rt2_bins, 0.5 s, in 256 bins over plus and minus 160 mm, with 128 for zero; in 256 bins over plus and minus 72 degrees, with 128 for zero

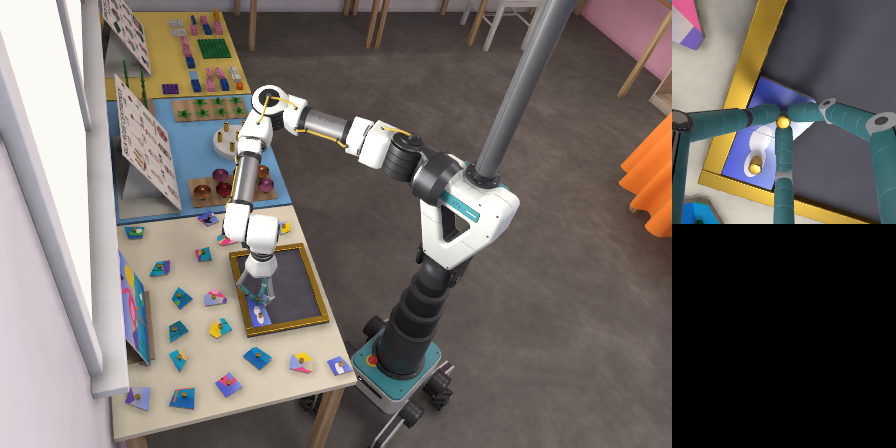R 414 -324 32, 0 0 -100, -80 59 0, 8, tips 0 -10 199, 8 5 199, -9 5 199. Base. Camera 1061 311 1328, -58 -39 -72, -67 72 16

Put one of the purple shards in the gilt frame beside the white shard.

0 128 128 129 128 128 128 236 128 119 130 137 133 131 118 135 132 128 128 128
